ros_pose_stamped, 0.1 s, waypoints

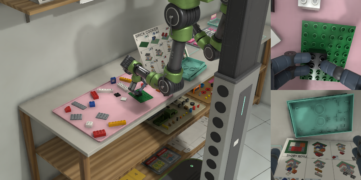R 463 -400 997, 0 0 -100, -9 100 0, 126, tips 0 -75 146, 12 74 147, -12 74 147. L 447 87 814, 0 -1 -100, -17 -99 1, 15, tips 0 16 129, 12 -16 131, -12 -16 131. Base. Camera -833 1528 2034, 57 -63 -53, -74 -68 1
right_pose: {position: {x: 0.4635, y: -0.4001, z: 0.9967}, orientation: {x: 0.044, y: -0.999, z: 0.001, w: 0.001}}
right_gripper: {position: 0.1261}
right_thumb: {thumb_x: 0.0000, thumb_y: -0.0749, thumb_z: 0.1456}
right_index: {index_x: 0.0115, index_y: 0.0737, index_z: 0.1467}
right_middle: {middle_x: -0.0115, middle_y: 0.0737, middle_z: 0.1467}
left_pose: {position: {x: 0.4474, y: 0.0875, z: 0.8138}, orientation: {x: 0.996, y: -0.083, z: 0.000, w: 0.007}}
left_gripper: {position: 0.0146}
left_thumb: {thumb_x: 0.0000, thumb_y: 0.0156, thumb_z: 0.1293}
left_index: {index_x: 0.0115, index_y: -0.0160, index_z: 0.1306}
left_middle: {middle_x: -0.0115, middle_y: -0.0161, middle_z: 0.1306}
base: {forward: 0.0000, left: 0.0000, turn_left: 0.000}

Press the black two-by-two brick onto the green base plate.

right_pose: {position: {x: 0.4633, y: -0.4002, z: 0.9969}, orientation: {x: 0.041, y: -0.999, z: -0.002, w: -0.004}}
right_index: {index_x: 0.0115, index_y: 0.0736, index_z: 0.1467}
right_middle: {middle_x: -0.0115, middle_y: 0.0736, middle_z: 0.1467}
left_pose: {position: {x: 0.4472, y: 0.0854, z: 0.8137}, orientation: {x: 0.996, y: -0.083, z: 0.000, w: 0.007}}
left_gripper: {position: 0.0000}
left_thumb: {thumb_x: 0.0000, thumb_y: 0.0095, thumb_z: 0.1262}
left_index: {index_x: 0.0115, index_y: -0.0100, index_z: 0.1276}
left_middle: {middle_x: -0.0115, middle_y: -0.0102, middle_z: 0.1276}
base: {forward: -0.0007, left: 0.0005, turn_left: 0.000}
